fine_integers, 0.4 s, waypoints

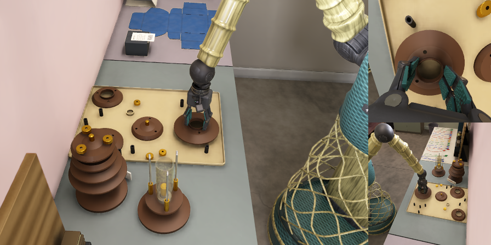R 633 -373 862, 0 0 -100, 65 -76 0, 60. Base. Camera 1189 420 1765, -39 -62 -69, -87 49 5
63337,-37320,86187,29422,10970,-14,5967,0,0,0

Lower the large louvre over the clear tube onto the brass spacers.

67773,-33169,99465,29407,10972,-1,5123,0,1,-1
